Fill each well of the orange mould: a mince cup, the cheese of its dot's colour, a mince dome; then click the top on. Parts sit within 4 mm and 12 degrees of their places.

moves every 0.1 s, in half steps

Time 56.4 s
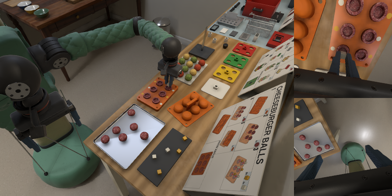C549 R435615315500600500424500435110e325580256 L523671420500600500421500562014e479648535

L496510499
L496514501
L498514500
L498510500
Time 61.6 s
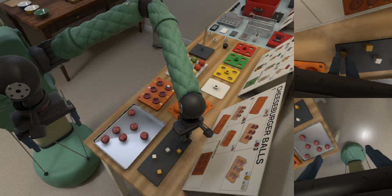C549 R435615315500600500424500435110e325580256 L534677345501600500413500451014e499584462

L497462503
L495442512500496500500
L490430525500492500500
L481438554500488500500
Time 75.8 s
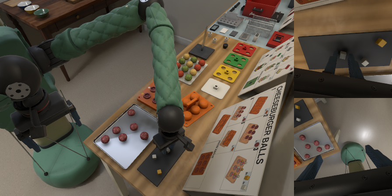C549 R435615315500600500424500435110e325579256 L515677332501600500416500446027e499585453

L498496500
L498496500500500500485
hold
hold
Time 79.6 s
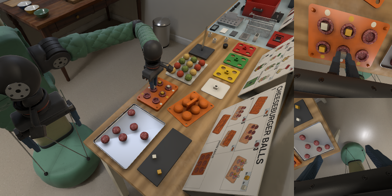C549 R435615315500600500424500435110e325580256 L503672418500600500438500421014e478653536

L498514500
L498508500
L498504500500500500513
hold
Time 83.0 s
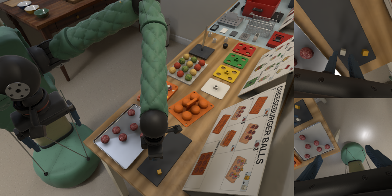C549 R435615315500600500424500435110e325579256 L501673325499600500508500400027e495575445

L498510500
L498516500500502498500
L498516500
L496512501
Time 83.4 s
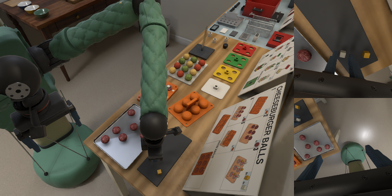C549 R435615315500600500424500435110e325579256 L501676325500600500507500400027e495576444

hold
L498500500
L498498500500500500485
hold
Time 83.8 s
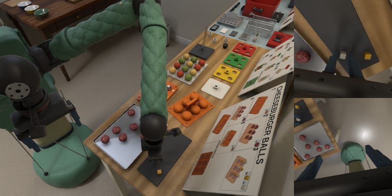C549 R435615315500600500424500435110e325579256 L501677325500600500507500400027e495576444

hold
hold
hold
hold
L498480500500500500497
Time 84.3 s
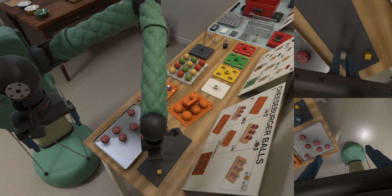C549 R435615315500600500424500435110e325579256 L501677325500600500507500400014e495576444

L497462505
L498448525500510500500
L498448550500520500500
L501464580500526500500
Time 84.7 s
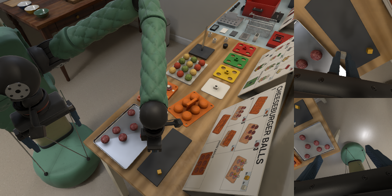C549 R435615315500600500424500435110e325579256 L502668332500600500498500400014e494574452

L504482598500528500500
L505494610502530500500e508540599
L503496611502530500500
L502498607502530500500
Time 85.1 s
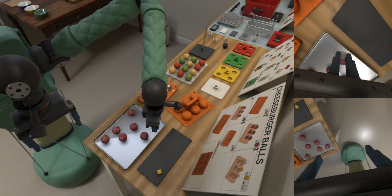C549 R435615315500600500424500435110e325579256 L503667354500600500477500403014e495581474

L503496609500530500500
L501496611500530500500
L502496609502530500500e490572601
L504498608502530500500
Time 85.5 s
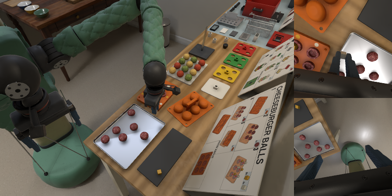C549 R435615315500600500424500435110e325580256 L504667377500600499456500410014e493594500

L503498604502528500500
L501502595502526500500
L501506578502522500500
L500512556502516500500
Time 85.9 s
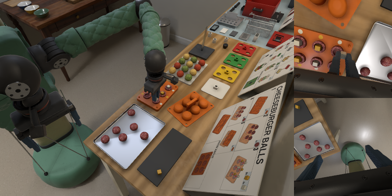C549 R435615315500600500424500435110e325580256 L505669395500600499441500419014e488613519

L500516533502512501500
L499510513
hold
L496496501
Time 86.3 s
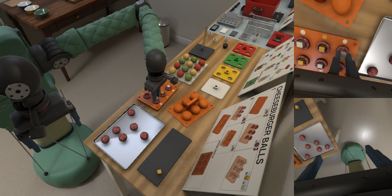C549 R435615314500600500424500435110e325580256 L506671397500600500438500421014e487619522

hold
hold
hold
L498504500
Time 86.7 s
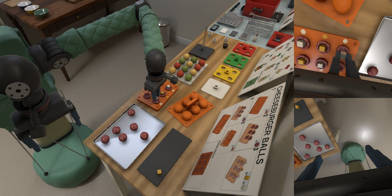C549 R435615315500600500424500435110e325580256 L506671398500600500438500421014e487619523

L499512502
L497516503500500498500
L496514501
L496510501
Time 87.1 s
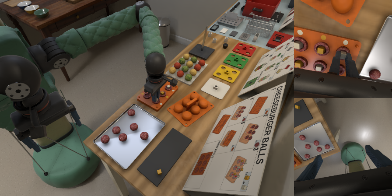C549 R435615315500600500424500435110e325580256 L506675398501600500438500421014e487621523

L498504500500500500513
hold
hold
hold
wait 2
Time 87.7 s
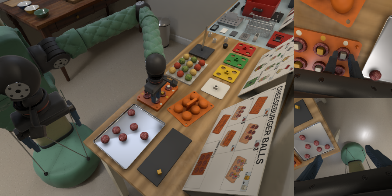C549 R435615315500600500424500435110e325580256 L506675398500600500438500421027e487621523

L498480500
L497466495
L498466466500508500500e516440457
L498476433500516500500e527408425
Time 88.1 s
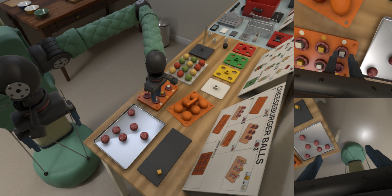C549 R435615315500600500424500435110e324580256 L506671396500600500437500422027e488616521

L497486404500522500500e532388397
L498492395500522500500e531396385
L499496391500524500500e529412377
L500496393498524499500
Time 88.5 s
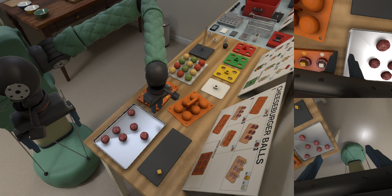C549 R435615314500600500424500435110e325580256 L506669375500600501426500433027e493595499

L499496391498526499500
L499496389498526500500
L499496387500526500500
L499496387500524498500e515476372
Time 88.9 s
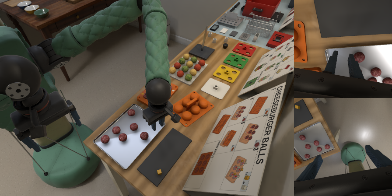C549 R435615315500600500424500435110e325580256 L506669352500600501415500448027e496584474

L498496391498524499500
L499496391498526500500
R497496503 L500496393498524500500
L498498393498524499500
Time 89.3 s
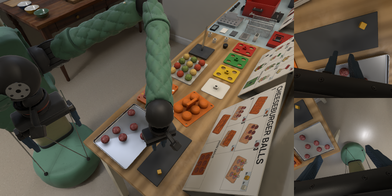C549 R435615315500600500424500435110e325580256 L506669329500600500407500464027e497580451

L497500406498522499500
L499504420500518498500
L499510447500514498500
L499514469500510500500
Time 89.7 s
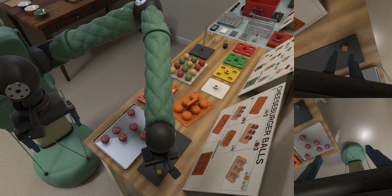C549 R435615315500600500424500435110e325579256 L506671312500600500403500477027e497580435

L499508488
hold
hold
hold
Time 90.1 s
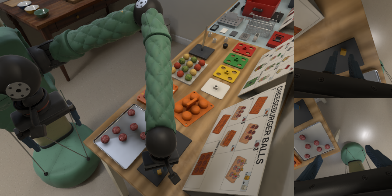C549 R435615315500600500424500435110e325579256 L506673311500600500402500479027e497581433

L498506499
L498514499
L498518500
L496514501498500499500
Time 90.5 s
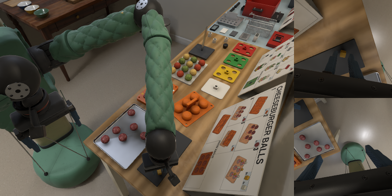C549 R435615315500600500424500435110e325579256 L506675310500600500402500479027e497582432

L496510501
hold
hold
L498496500500500500485
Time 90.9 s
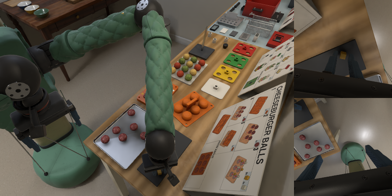C549 R435615315500600500424500435110e325579256 L506677310500600499402500479027e497583432

L498498500
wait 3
L496496501500500500497
hold
hold
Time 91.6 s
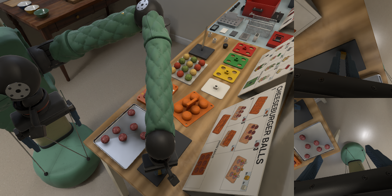C549 R435615315500600500424500435110e325579256 L506677310500600499402500479014e497583432

hold
L498480500
L497462505502498500500e500502494
L494448524500492500500
L490450552500486500500
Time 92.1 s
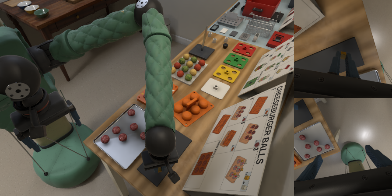C549 R435615315500600500424500435110e325579256 L505672312500600500403500477014e497581435

L487464581500482500500
L485482598500480500500
L485494607500478500500
L485496611502478500500
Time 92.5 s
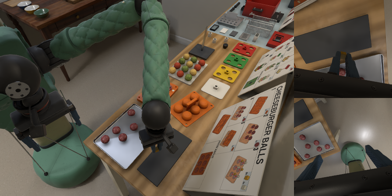C549 R435615315500600500424500435110e325579256 L503667331500600499407500463014e497579455

L484498609502478500500e501522593
L484498609502478500500e500530597
L484498609500478502500
L483496612502478501500
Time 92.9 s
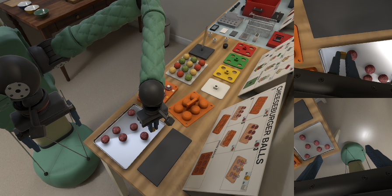C549 R435615315500600500424500435110e325579256 L501667354501600499414500449014e496584478

L483496612502478500500
L483496612502478500500
L485498611500478500500e484574607
L485498611502478501500e483592605
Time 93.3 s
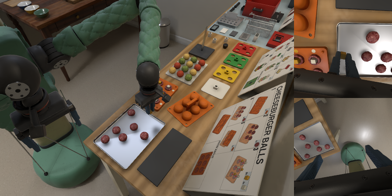C549 R435615315500600500424500435110e325580256 L498667377501600499423500436014e492596503

L485498611502478501500e478602600
L486498607502480500500e473614598
L485502597502482500500
L487506581502484500500
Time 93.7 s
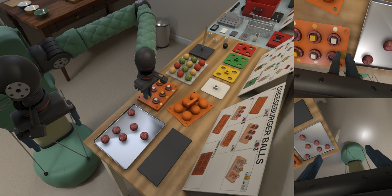C549 R435615315500600500424500435110e325580256 L496668398501600499433500426014e486621524

L491512556502486501500
L494516533502490501500
L497510513
L497502505
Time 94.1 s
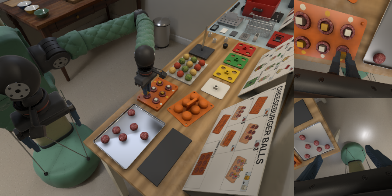C549 R435615315500600500424500435110e324580256 L495671406500600500439500421014e483635530

hold
hold
hold
L496504501
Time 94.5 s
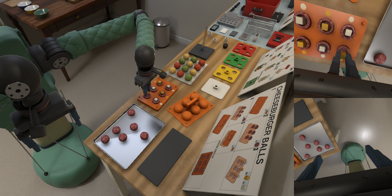C549 R435615315500600500424500435110e325580256 L495671406500600500439500421014e483635530

L496512501
L496516501
L498514500
L498508500
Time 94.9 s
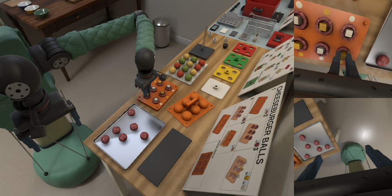C549 R435615315500600500424500435110e325580256 L495675406500600500439500421014e483637531

L498504500500502500513
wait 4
L496496501
hold
hold
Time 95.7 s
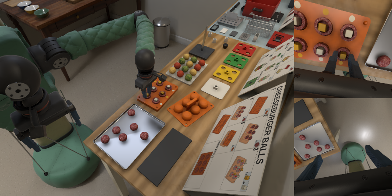C549 R435615315500600500424500435110e325580256 L495675406500600500438500422027e483637531

hold
L496480501
L493466496500500498519
L477466473
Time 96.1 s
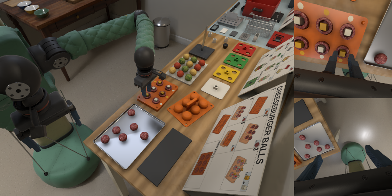C549 R435615315500600500424500435110e325580256 L494671406501600500438500421029e483636530

L455476445
L438486427e530366431
L432492418e530366416
L437502423
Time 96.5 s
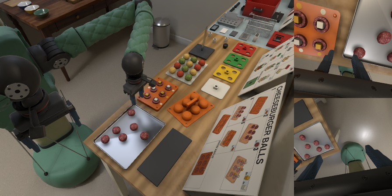C549 R435615314500600500424500435110e325580256 L481670389501600501438501422046e489605514

L445506436
L463512458
L478514477
L490510492
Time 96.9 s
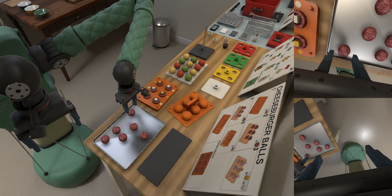C549 R435615315500600500424500435110e325580256 L476673383501600500438501421046e491598507

hold
hold
hold
L498506499
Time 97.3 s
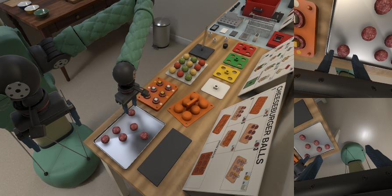C549 R435615315500600500424500435110e325580256 L475673383501600500438500422046e491598506

L497516497500500502500
L496524499
L496524501
L496520501
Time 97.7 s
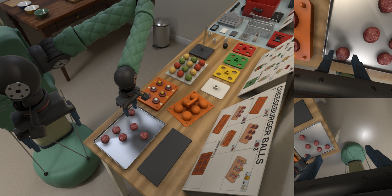C549 R435615315500600500424500435110e325580256 L475678382500600500438500421046e492598505

L498514500
L498506500
L498502500
hold
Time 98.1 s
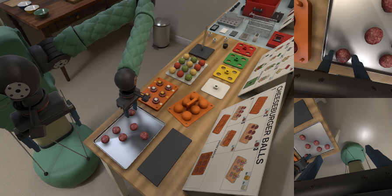C549 R435615315500600500424500435110e325580256 L475680383500600500438500421046e492599505

L496498501500500500486
hold
L498496500
hold
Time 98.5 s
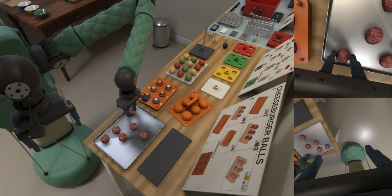C549 R435615315500600500424500435110e325580256 L475680383500600500438500422036e492599505

hold
hold
L496496499500500498496
hold
L498496500
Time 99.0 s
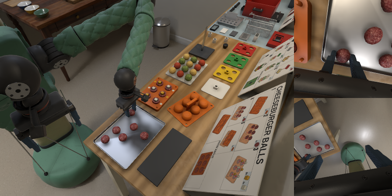C549 R435615315500600500424500435110e325580256 L475680382500600500438500421035e492598504

hold
hold
hold
L496480501
L499462502e499498502
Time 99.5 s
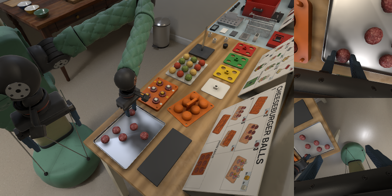C549 R435615315500600500424500435110e325580256 L475679383500600500438500422035e492598505

L511442512e494508518
L527438524
L552450543
L573474560
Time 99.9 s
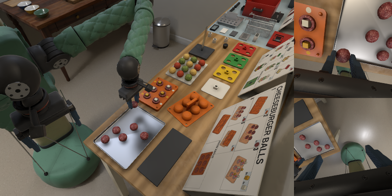C549 R435615315500600500424500435110e325580256 L481668387500600500438500422035e489604513

L583492570
L586496571
L586498571
L583498570
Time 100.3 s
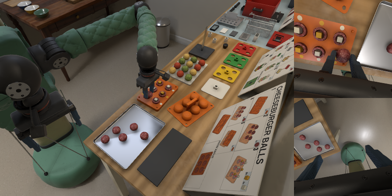C549 R435615315500600500424500435110e325580256 L499667401500600499438499422035e485625526

L581498568
L581498566
L573502562
L561506553e489534513
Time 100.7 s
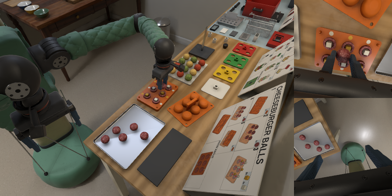C549 R435615315500600500424500435110e324580256 L516668414500600499438499422035e482643532

L542512537e493518506
L524516521502500500500e498506500
L510508508
L501502504
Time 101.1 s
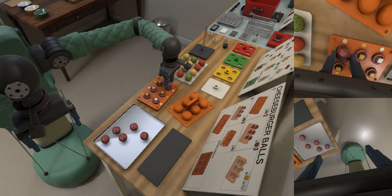C549 R435615315500600500424500435110e324579256 L523671420500600500438500421035e480648534

hold
hold
L496504501
L497510503
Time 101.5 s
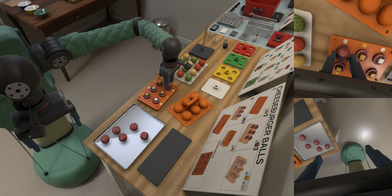C549 R435615315500600500424500435110e325580256 L523671420500600500438500421035e480649534

L497514503
L497514503
L496510501
L496502501500500500511
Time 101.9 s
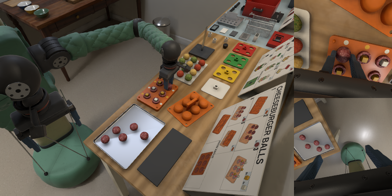C549 R435615315500600500424500435110e325580256 L523675420500600500438500422035e479651535

hold
hold
hold
hold
hold
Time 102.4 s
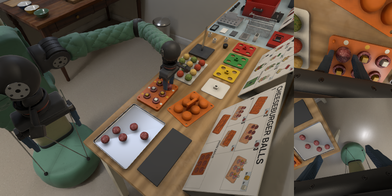C549 R435615315500600500424500435110e325580256 L523675420500600500438500421046e479651535

L498480500
L495464495
L480456476
L462460454
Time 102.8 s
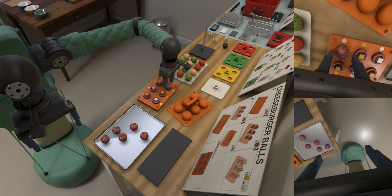C549 R435615315500600500424500435110e324580256 L522670418500600500438500421046e481646533

L446472433
L438486419e529382460
L433494414e530378445
L433498412498500500500
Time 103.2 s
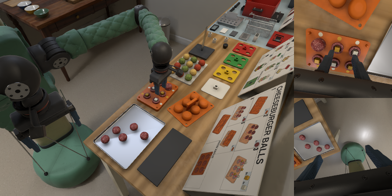C549 R435615315500600500424500435110e325580256 L510667403500600501438501421046e486624526

L432496410
L432496410
L430496408
L430496410e522406400
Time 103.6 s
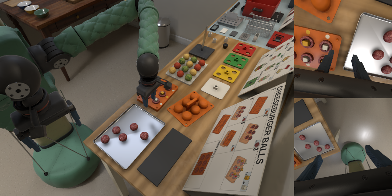C549 R435615315500600500424500435110e325580256 L496667385500600501438501421046e490600510

L433496412e519420396
L433500414e516424391
L442510424e514442400
L452518440e514464414
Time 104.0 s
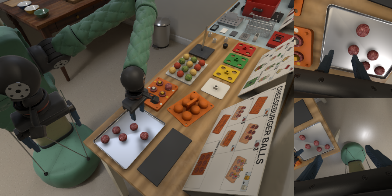C549 R435615315500600500424500435110e325580256 L484668368500600501438501421046e492584490

L468526463e514486439
L483526482
L495516495
hold
